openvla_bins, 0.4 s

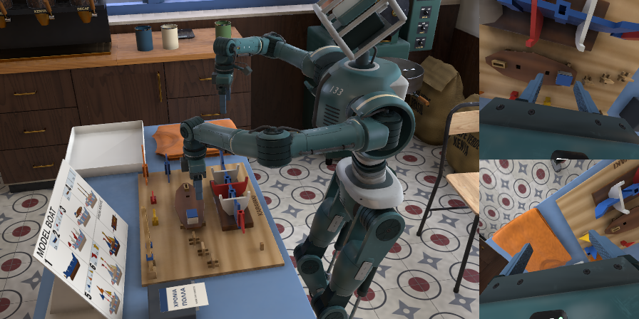R -51 -203 1739, 1 87 49, -11 49 -86, 110. L -128 93 1478, 2 87 50, 19 49 -85, 60. Base. Camera 1809, -1 -87 -50

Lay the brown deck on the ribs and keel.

128 128 128 128 128 128 255 113 168 132 128 128 128 139 128 128 128
